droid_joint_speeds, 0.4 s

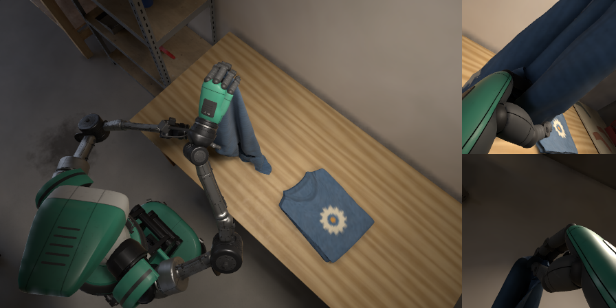R joints 122 29 -61 85 -151 44 -125, 632 -37 1472, 90 33 -27, 26 9 96, 0, tips 17 49 120, 21 62 127, 4 57 126, -12 49 122, -28 52 109. L joints 78 41 -64 106 58 -19 105, 583 -61 1083, 0 -100 -10, -100 0 2, 25, tips 15 -28 124, 21 -68 125, 4 -68 125, -12 -63 122, -28 -66 109. Torso joints 189. Base. Camera 336 -334 2077, 23 21 -95, 67 -74 0

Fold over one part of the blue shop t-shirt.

[0.00, 0.00, 0.00, 0.00, 0.00, 0.00, 0.00, 1.00, 0.000, 0.000, 0.000, 0.000, 0.000, 0.000, 0.000, 0.000, 0.000, 0.000, 0.000, 0.000, 0.000, 0.000, 0.000, 0.01, 0.10, -0.02, 0.04, 0.10, 0.04, -0.06, 0.71, -0.001, 0.009, 0.001, 0.000, -0.002, 0.003, 0.000, -0.003, 0.002, 0.000, -0.011, 0.000, 0.000, -0.011, 0.000, 0.000, 0.000, 0.000, 0.000]
